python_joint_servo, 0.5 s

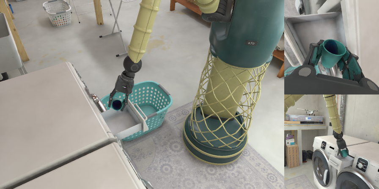R joints 140 21 -26 113 28 5 104, 660 -621 2, 35 -30 -89, 19 -90 38, 52. Torso joints 722. Camera 1396 -271 825, -70 -20 -69, -26 96 -2
arm.servo_j([2.442, 0.367, -0.446, 1.974, 0.491, 0.091, 1.818])
arm.gripper.move(0.052)
torso.move(0.722)

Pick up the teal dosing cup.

arm.servo_j([2.419, 0.347, -0.463, 1.933, 0.325, 0.027, 1.634])
arm.gripper.move(0.042)
